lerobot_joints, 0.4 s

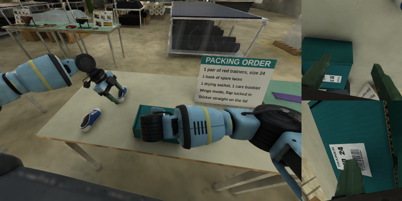R joints 103 7 -97 108 36 -95 13, 489 37 111, 67 -2 -74, -74 2 -67, 0. L joints 108 55 -86 91 106 -68 -60, 561 249 160, 12 -47 -88, 99 -1 13, 69. Torso joints 431. Base. Camera 181 15 544, 70 13 -71, 18 -98 0
{"right_j1.pos": 102.8, "right_j2.pos": 7.1, "right_j3.pos": -97.2, "right_j4.pos": 107.6, "right_j5.pos": 35.8, "right_j6.pos": -95.4, "right_j7.pos": 12.9, "right_grip.pos": 0, "left_j1.pos": 108.4, "left_j2.pos": 54.6, "left_j3.pos": -86.1, "left_j4.pos": 91.3, "left_j5.pos": 106.2, "left_j6.pos": -67.6, "left_j7.pos": -59.6, "left_grip.pos": 63, "t1.pos": 431.1, "forward.pos": 0.0, "left.pos": 0.0, "turn_left.pos": 0.0}

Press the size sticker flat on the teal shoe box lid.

{"right_j1.pos": 101.8, "right_j2.pos": 7.0, "right_j3.pos": -98.1, "right_j4.pos": 107.1, "right_j5.pos": 34.7, "right_j6.pos": -94.9, "right_j7.pos": 13.2, "right_grip.pos": 0, "left_j1.pos": 108.4, "left_j2.pos": 54.6, "left_j3.pos": -86.1, "left_j4.pos": 91.3, "left_j5.pos": 106.2, "left_j6.pos": -67.6, "left_j7.pos": -59.6, "left_grip.pos": 63, "t1.pos": 431.1, "forward.pos": 0.2, "left.pos": 0.1, "turn_left.pos": 0.0}
